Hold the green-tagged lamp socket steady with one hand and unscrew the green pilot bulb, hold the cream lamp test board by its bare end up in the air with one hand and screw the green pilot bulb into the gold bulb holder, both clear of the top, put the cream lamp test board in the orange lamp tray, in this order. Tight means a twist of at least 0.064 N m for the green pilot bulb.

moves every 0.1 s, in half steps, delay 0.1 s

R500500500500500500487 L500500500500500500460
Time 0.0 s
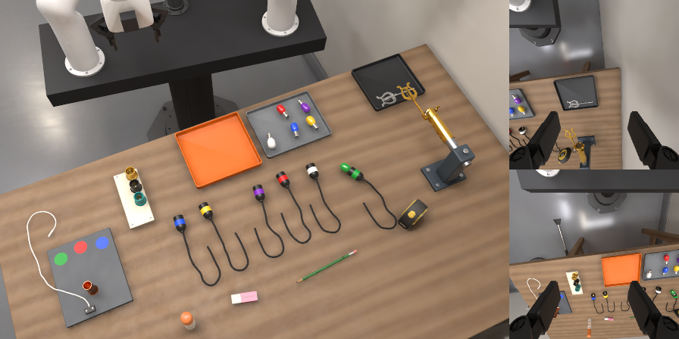C564 R437725441500600500596500527089e353681503 L619736500500600500596500527089e524679548

R500508487500514500500 L495504485500510500460
R499522465500536500500 L485510459500526500460
R498542439500564500500 L473520424500548500460
R496558418500588500500 L464526400500566500500
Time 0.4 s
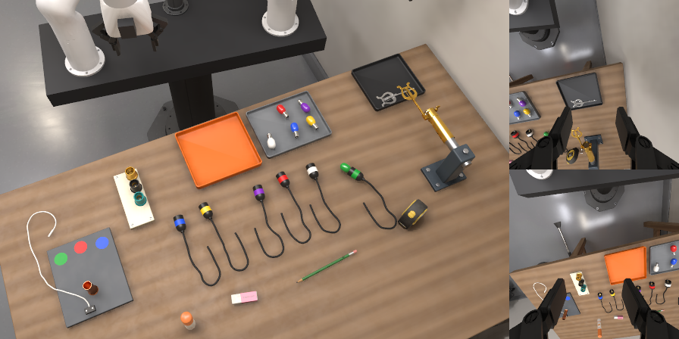C564 R437728437500600500599500511076e355681503 L616737494500600500599500515050e524679548

R498568402500602500500 L457530385500576500500
R497572395500608500500 L455534377500578500500
R497568395499608498500 L455536377500578500500
R498568397497608499500 L456538379500578500500
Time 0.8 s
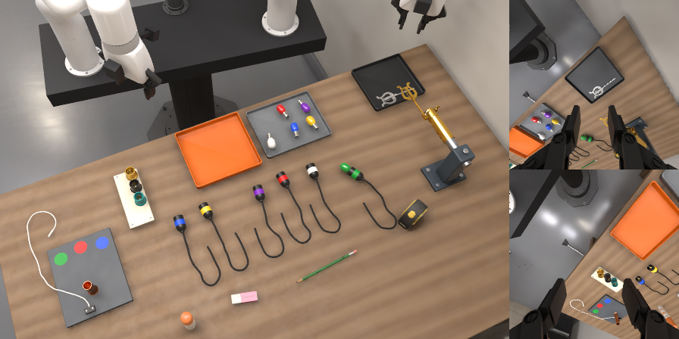C564 R437742418499600501582501443076e366679499 L608744471500600500593500464039e529679545

R497570395497610499500 L455540377499580498500
R496570398499608498500 L457544381499578498500
R498566397497608499500 L457546381498578501500
R499570394498610501500 L454552378498578501500
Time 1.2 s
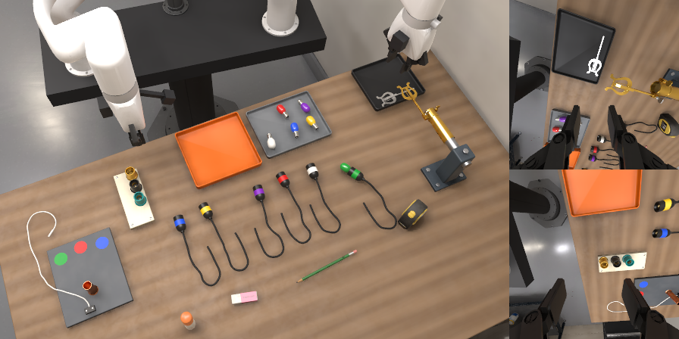C564 R436755397500600501519501402076e380681490 L599752447500600500559500419039e538680536

R500570396497608499500e580538436 L457554381497578499500
R497568395497608499500 L456556379499578498500
R498570397497606499500 L456560379500578500500
R501568400497604499500 L455562377500578500500
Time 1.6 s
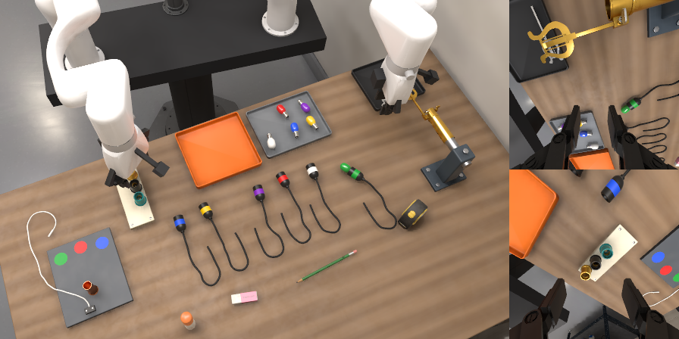C564 R435769376499600501446500416076e396688476 L589763422500600501508501400039e548685522

R497558415499590498500 L457562381497576499500
R498540435499566498500 L458564383497576499500
R502524462497540499500 L465556402497564499500e527574421
L474544426500548500500
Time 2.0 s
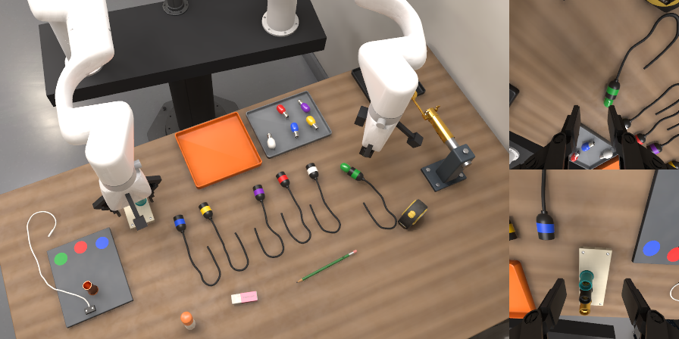C564 R434780360500600501409500458076e405701463 L580776398500600500455500411039e556698504

R502502499 L487522458497528499500
R499496498 L495508480497512499500
L499502494
hold
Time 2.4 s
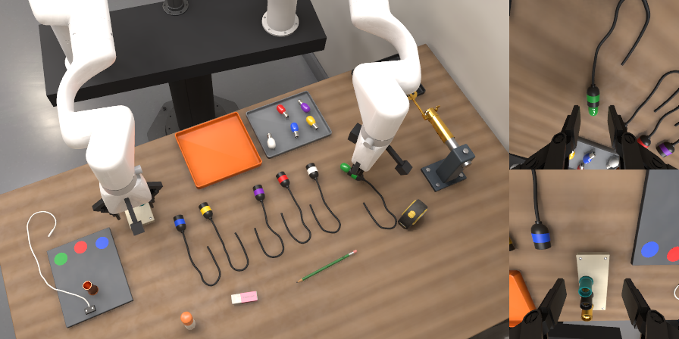C564 R434781359500600500408500462076e406702461 L577780391500600500440500420039e558707495

hold
L501500502500500500500
hold
R500506500 L501504502
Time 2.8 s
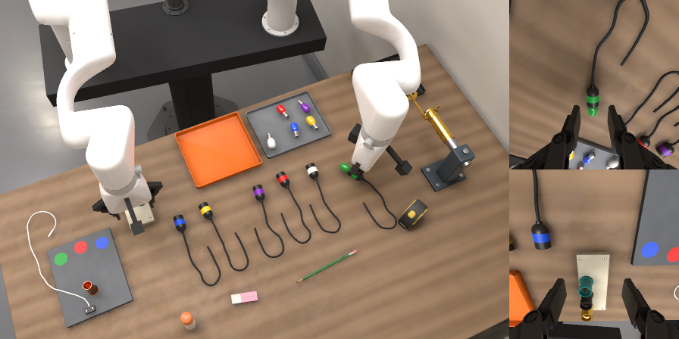C564 R434781359500600500408500461076e406702461 L577781391500600500440500420039e558707495

R501528502 L500526504
R503554505502500499500 L499548507
R503570505 L499564507
R501566502 L499562503
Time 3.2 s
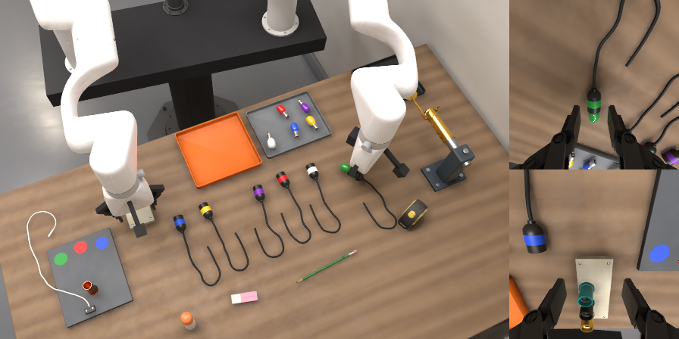C564 R435788360500600501408500461076e407703461 L577787391500600500440500420039e558707495

R500554500e515516495 L500550500500500500500
R501538502 L500536500
R500518500 L500516500
hold
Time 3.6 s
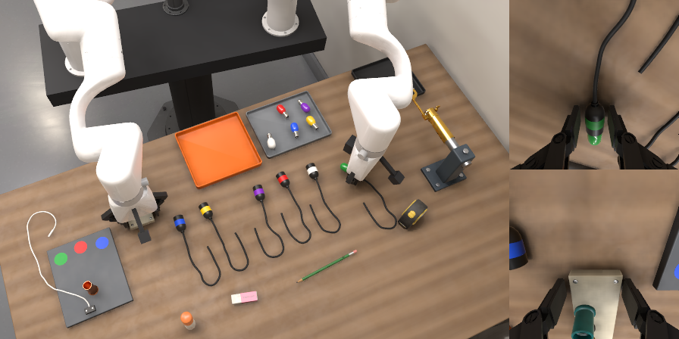C564 R435798360500600500408501461076e410706459 L577796392500600500440500420039e559710494

L500500500
hold
R501500502500500500460 L500500500500500500461
R500500500500500500460
R500500500500500500460
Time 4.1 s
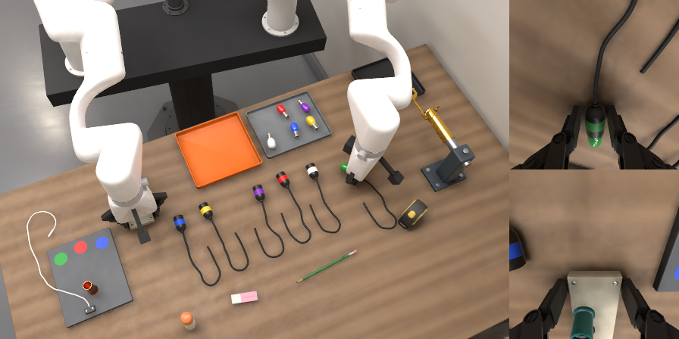C564 R435798360500600500408501461072e410706459 L577797392500600500440500420038e559710494

R500500500500500500490
R500500500500500500490
R500500500500500500490
hold
R500482500 L498486501
R500454500 L498464501
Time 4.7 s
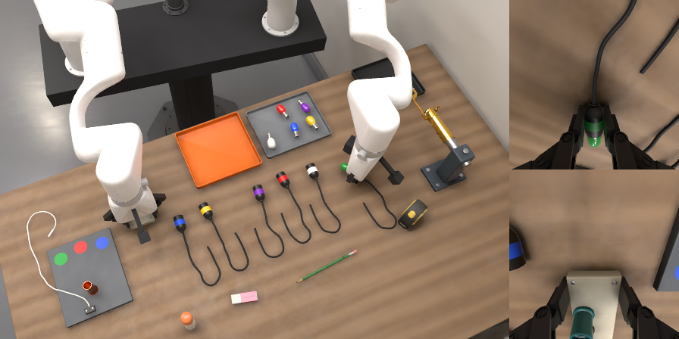C564 R435798360500600500408501461063e410706459 L577796392500600500440500420025e559710494

R503430501500494500500 L497444504502498504500
R504426503500486500500 L497440508503496507500
R504454514501468502500 L494446520508490516500
R509476520501448502500 L489444534510484526500
